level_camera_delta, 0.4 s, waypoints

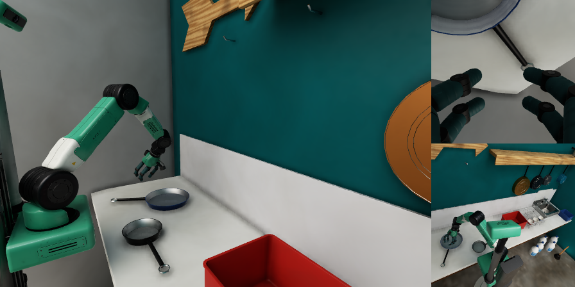R -377 411 1185, -49 83 26, -46 0 -89, 44, tips 18 -30 147, 18 30 147, -18 30 147, -18 -30 147. Camera 572, 0 20 98, 100 -1 0

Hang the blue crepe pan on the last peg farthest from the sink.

R478567516495447478499t500500499i500500500m500500500r500499500
